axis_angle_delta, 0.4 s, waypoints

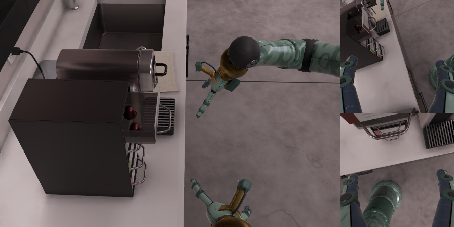R 374 -273 1221, 46 -8 -88, -15 -99 1, 83, tips 0 -50 97, 0 49 97. L 356 48 1318, -1 -81 -59, -90 27 -36, 83, tips 0 50 96, 0 -49 97. Camera 421 346 1837, 3 -68 -73, -100 -4 -1

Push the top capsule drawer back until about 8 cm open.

done
